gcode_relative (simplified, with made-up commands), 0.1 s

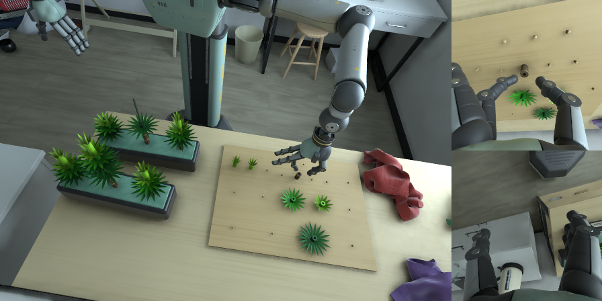R 371 -318 252, 0 0 -100, 0 100 0, 126, tips 0 -75 145, 23 74 147, 0 74 147, -23 74 147. L 442 591 65, 14 0 -99, 3 100 0, 30, tips 0 25 145, 23 -103 129, 0 -23 147, -23 -103 129. Base. Camera 941 411 805, -54 -11 -84, -31 95 8

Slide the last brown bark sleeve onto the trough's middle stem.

T2 G91 G1 X0.0 Y0.0 Z0.0 A0.0 B0.0 C0.0 S30.0
